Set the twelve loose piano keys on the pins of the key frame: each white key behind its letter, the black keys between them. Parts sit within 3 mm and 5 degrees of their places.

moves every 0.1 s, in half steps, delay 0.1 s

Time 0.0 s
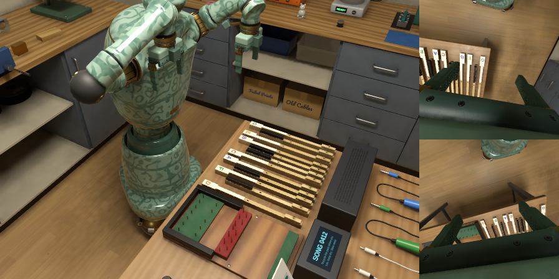C541 R472652493500600499558501582110e423629450 L541662534500600501558500581110e556616603

hold
R499500502 B501498500
B503494499
L498498499 B505488498
B508482497
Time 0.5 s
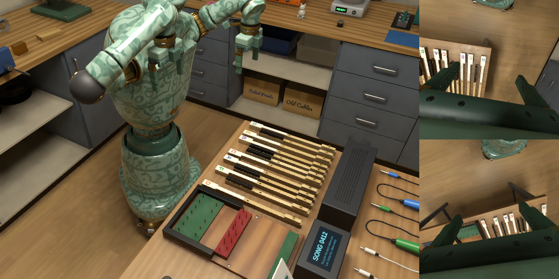C541 R472651492500600499558501582110e423629449 L540663532500600500558500581110e556616602

B511476497
B514471496
B516466495
B517461494
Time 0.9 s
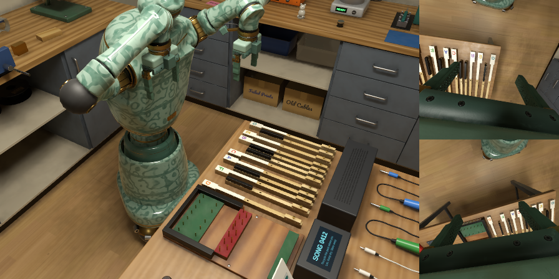C541 R468652477500600499559501581110e418629435 L537662517500600500559500581110e553616586

L498500499 B519457493
B521454493
B523451493
B523449492
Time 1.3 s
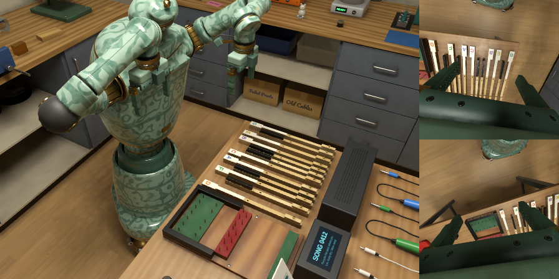C541 R462652459500600499560501580110e413629420 L532662497500600500561500579110e550616569

R498498499 B523447492
B524447492
B524447492
B524448492
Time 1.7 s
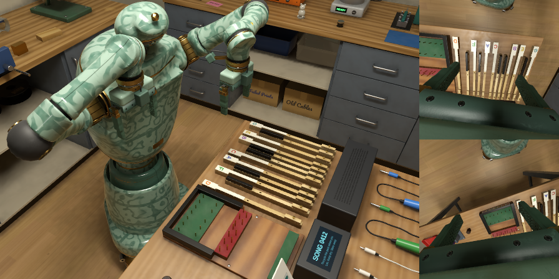C541 R454651434500600499562501578110e404628397 L525662470500600501563500578110e545616543

B523449492
B522451493
B521454493
B519458494
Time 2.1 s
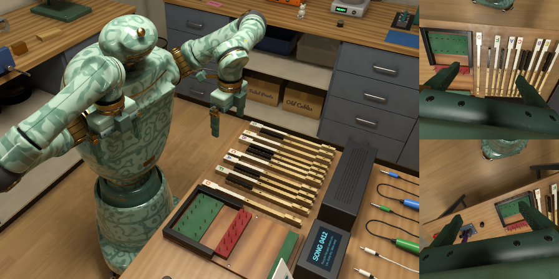C541 R446652410500600499564500577110e395629374 L518662445500600501564500577110e539616517

B517462494
B515467495
B513472496
B510478497
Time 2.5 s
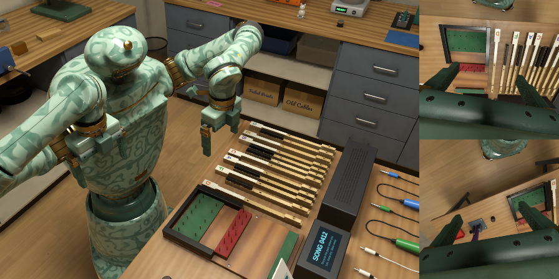C541 R440652393500600499565500576110e388629357 L512662427500600501565500576110e535616497

B508483497
B505489498
hold
hold
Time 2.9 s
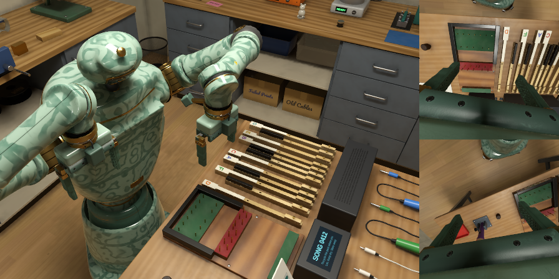C541 R438652386500600499566500575110e385629349 L510663420500600501566500575110e532616488

hold
L505518509500498500460
L510542513500494500460
L516568524500492500460
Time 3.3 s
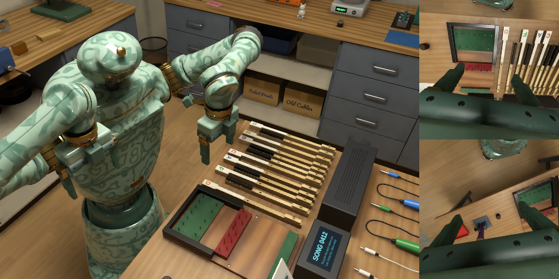C541 R438651387500600499566501575110e385628349 L511665421500600501565500576077e533617489

L521584533500490500460
L524594536500488500473
L525594534500488500500
L523594533498488499500
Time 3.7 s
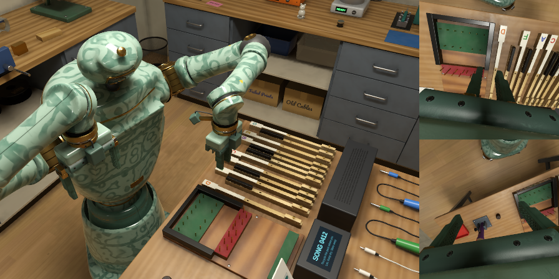C541 R438651387500600499566501575110e385629349 L515684427500600501559499581025e540626494

L522594531498488499500
L519590527500490500500e526564521
L513582521500494500500e520558515
L508564512
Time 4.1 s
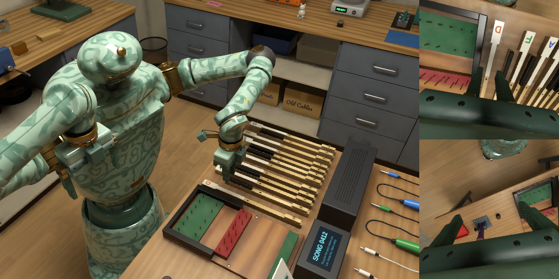C541 R438651387500600499566501575110e385629349 L520703434500600500552500585025e546638499

L503542503
L499520502
hold
hold
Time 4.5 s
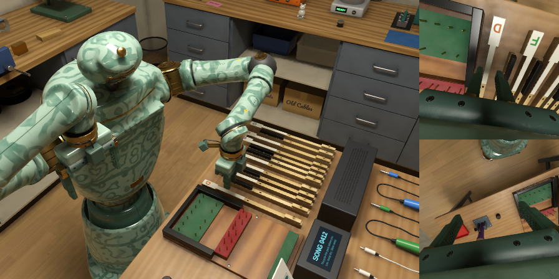C541 R438651387500600499566501575110e385629349 L520711434500600500552500585025e548644500

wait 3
L498498499
hold
hold
L500498500
hold
L500502500
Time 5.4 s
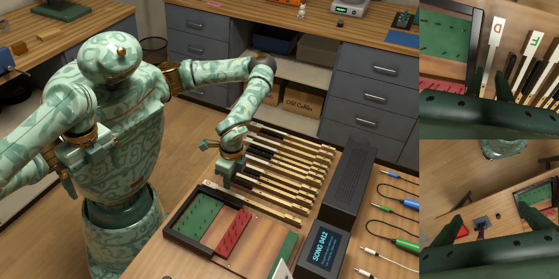C541 R438651387500600499566501575110e385629349 L520711434500600500552500585025e548644500

L498520499500498500500
L498538499
L498546499
L500544500
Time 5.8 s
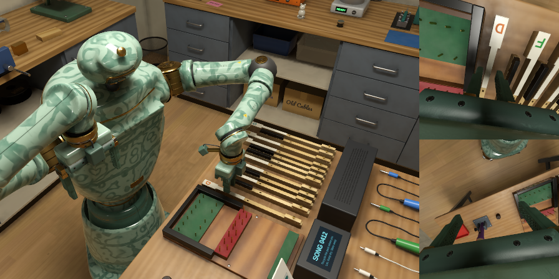C541 R438651387500600499566501575110e385629349 L520717434500600500551500586025e548647499

L500534500
L500524500499500502500
hold
L499504502
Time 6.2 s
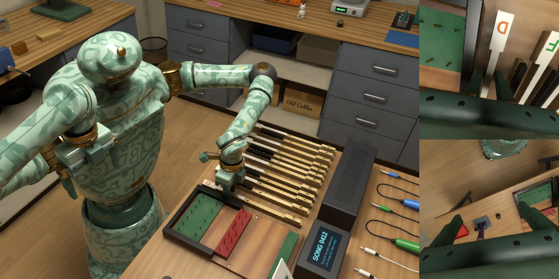C541 R438651387500600499566501575110e385629349 L520723434499600500551500586025e549652498

hold
L497498501498500499475
hold
L500498500500500500500
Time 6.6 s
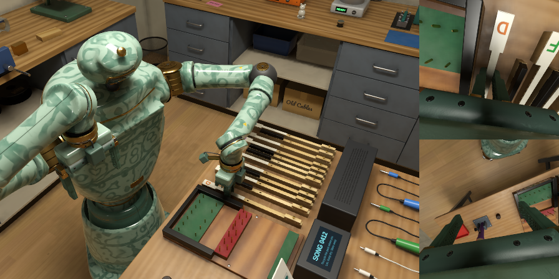C541 R438651387500600499566501575110e385629349 L520724434499600499551501586012e549652499

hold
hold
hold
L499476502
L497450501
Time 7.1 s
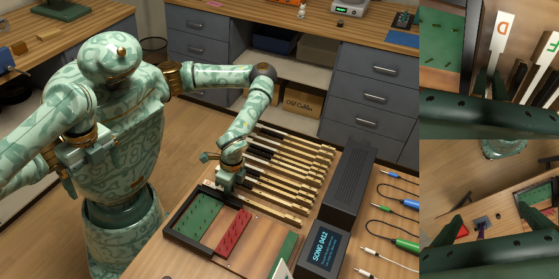C541 R438651387500600499566501575110e385629349 L520724434499600500551501586012e549652499

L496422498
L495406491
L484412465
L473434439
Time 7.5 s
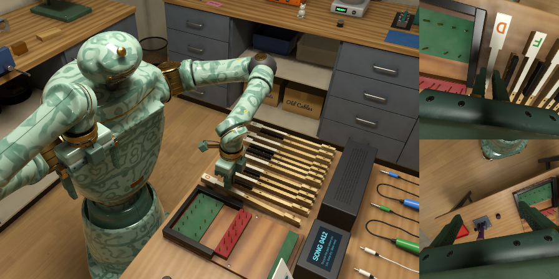C541 R438651387500600499566501575110e385629349 L520709433499600499551501586013e548643500

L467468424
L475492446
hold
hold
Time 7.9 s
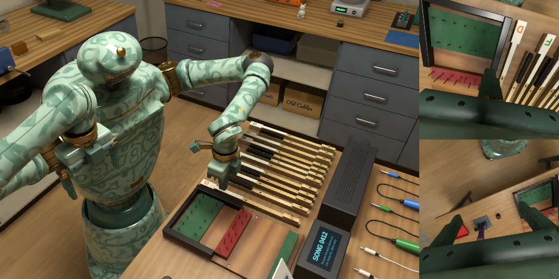C541 R438652387500600499566501575110e385628349 L514700420499600500551500586000e542636486

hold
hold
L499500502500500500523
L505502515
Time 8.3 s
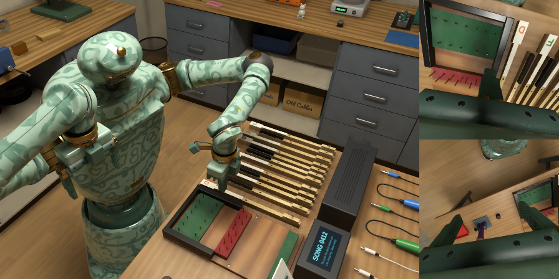C541 R438651387500600499566501575110e385629349 L514701420499600500551501586000e542637486

L511506531
L517514548
L519522560
L515534552
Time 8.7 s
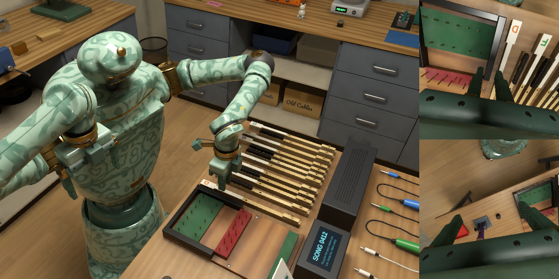C541 R438651387500600499566501575110e385629349 L516702426499600500551501586023e545638492

L511544537
L505540519501500498500
L503528508
L502514501
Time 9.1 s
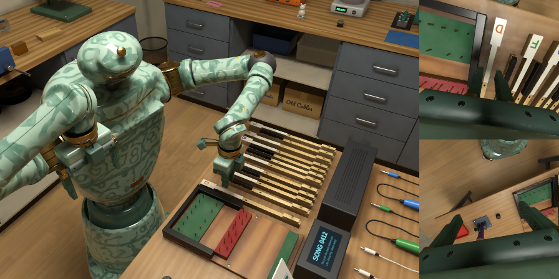C541 R438651387500600499566501575110e385629349 L519710434499600500551501586023e548643500

L500504500
hold
hold
L497516501
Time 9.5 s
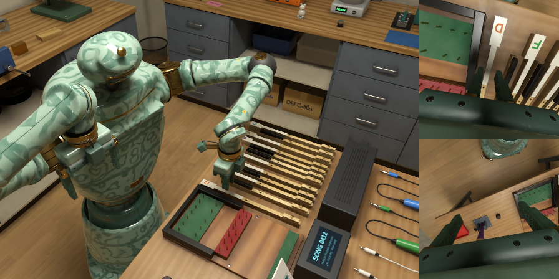C541 R438651387500600499566501575110e385629349 L519712434500600500551500586023e548644499

L497534501
L497542501
L499540502
L500532500
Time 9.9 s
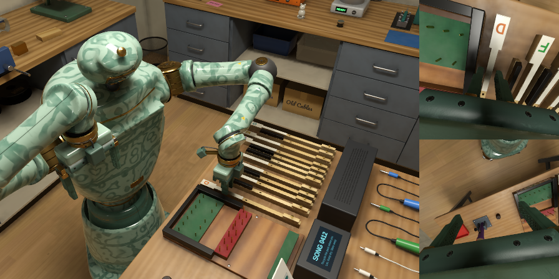C541 R438651387500600499566501575110e385629349 L519719434500600500551500586023e548647498

L500524500
hold
hold
hold
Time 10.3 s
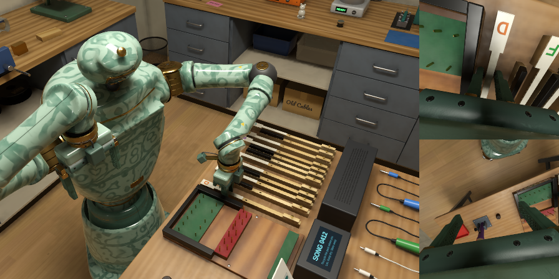C541 R438651387500600499566501575110e385629349 L519724434500600500551500586023e549651498

L500500500500500500477
L500500500
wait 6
L499500502
hold
hold
L499478502
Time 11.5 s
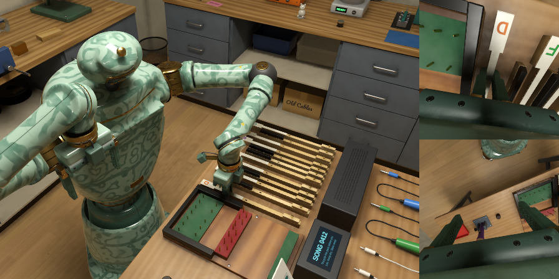C541 R438651387500600499566501575110e385629349 L519724434500600500551500586012e549651498

L499452502
L498422499
L495406491
L486412466
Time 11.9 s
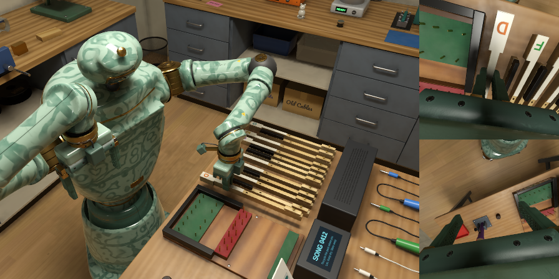C541 R438651387500600499566501575110e385629349 L519712434500600500551500586012e548645499

L476432438
L469466422
L469496422
L479518446
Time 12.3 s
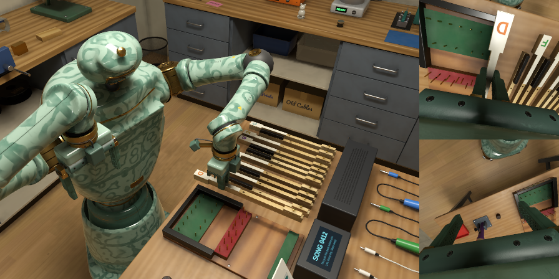C541 R438652387500600499566501575110e385628349 L514700421500600501551499586012e543635489

L490526472
L497518490
hold
L498500499
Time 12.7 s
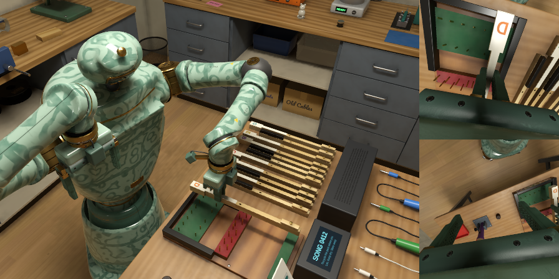C541 R438651387500600499566501575110e385629349 L512704415500600500551500586012e540638481

hold
L499500502
L502504501
L500508500
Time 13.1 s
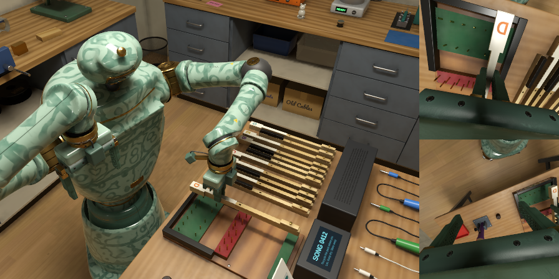C541 R438651387500600499566501575110e385629349 L511705415500600500551500586012e540638480

L501510498e502516494
L500510500
L500510500
L499512502
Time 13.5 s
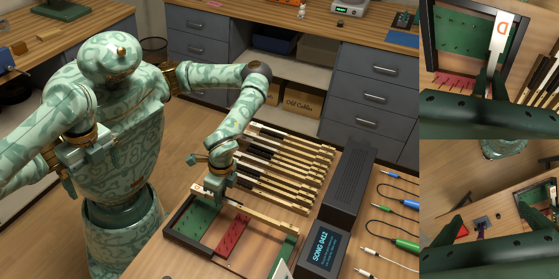C541 R438651387500600499566501575110e385628349 L512707415500600500551500586012e541640480

L499510502
L499510502
L500510500
L500510500
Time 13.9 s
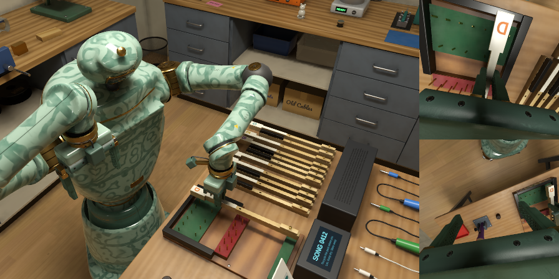C541 R438651387500600499566501575110e385628349 L512710415500600500551500586012e541642480

L499510502
L499510502
L499510502
L500510500
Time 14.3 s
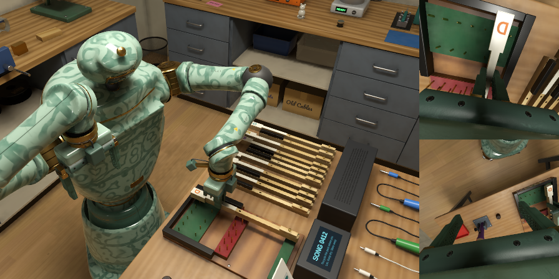C541 R438651387500600499566501575110e385628349 L512712415500600500551500586012e542643480

L500510500
L499510502
L499508502
L499508502
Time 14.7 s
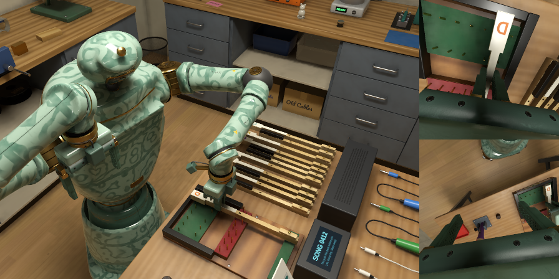C541 R438651387500600499566501575110e385628349 L512714415500600500551500586012e542645479

L500510500
L500508500
hold
L499500502
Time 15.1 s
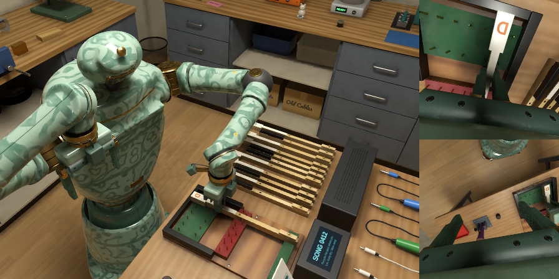C541 R438651387500600499566501575110e385628349 L512716415500600500551500586012e542646479

hold
L499500502500500500510
L499500502502500501505
hold
hold
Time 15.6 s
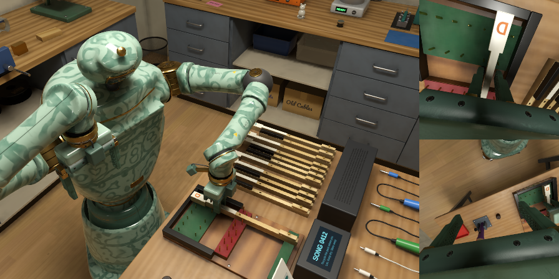C541 R438651387500600499566501575110e385628349 L512716415500600500551500586022e542646479

hold
hold
hold
hold
L499472502
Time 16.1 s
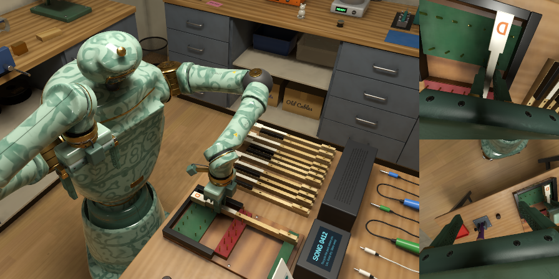C541 R438651387500600499566501575110e385628349 L512716415500600501551500586017e542646479

L503446510
L522438541
L543448578500500500508
L559468604
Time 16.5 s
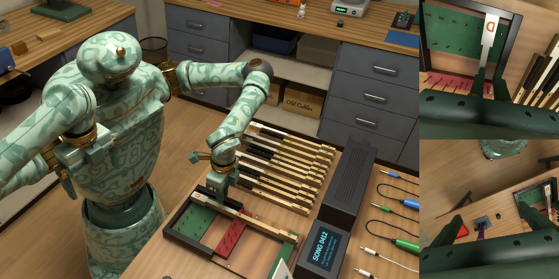C541 R438652387500600499566500575110e385628349 L515706420500600500551500586017e543640483

L564488613
L563498615
L564502617
L564500617
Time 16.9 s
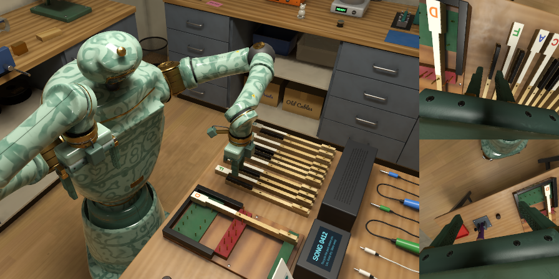C541 R438652387500600499566500575110e385629349 L528704444500600500551500586025e548640510

L565500615
L565500615
L565502615
L567502616501502498500
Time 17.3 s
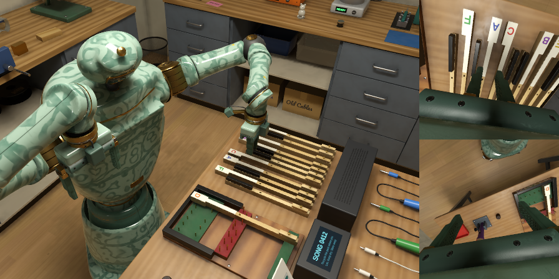C541 R438651387500600499566500575110e385629349 L542704468500600500551500586025e545646537

L565504615
L560514607
L552528590
L532540559
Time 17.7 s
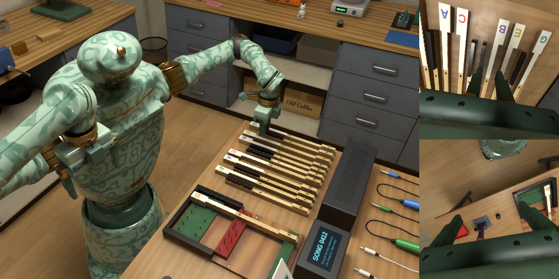C541 R438651387500600499566501575110e385629349 L555706491500600499552501585025e535655558

L515540528
L505526509
hold
hold
